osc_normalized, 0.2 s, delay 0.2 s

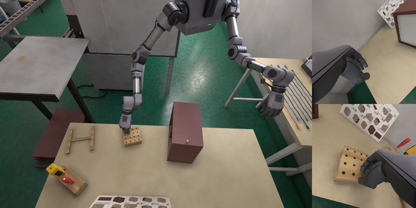R 343 -665 820, 0 0 -100, 83 -55 0, 18, tips 15 30 124, 22 63 125, 5 63 125, -11 40 66, -27 37 59. L 712 66 1112, 3 -2 -100, -76 65 -4, 16, tips 15 -31 124, 22 -62 125, 5 -62 125, -12 -63 122, -32 -64 110. Base. Camera 918 -746 1855, -54 28 -79, 42 91 3

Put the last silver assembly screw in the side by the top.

[0.000, 0.002, -0.006, 0.000, 0.000, 0.000, 0.84, 0.000, -0.006, 0.001, -0.001, -0.011, 0.001, 0.000, -0.014, 0.000, 0.000, 0.000, 0.000, 0.000, 0.000, 0.000, 0.000, 0.000, 0.000, 0.000, 0.000, 0.000, 0.65, 0.000, 0.000, 0.000, 0.000, 0.000, 0.000, 0.000, 0.000, 0.000, 0.000, 0.000, 0.000, 0.000, 0.000, 0.000, 0.000, 0.000, 0.000]
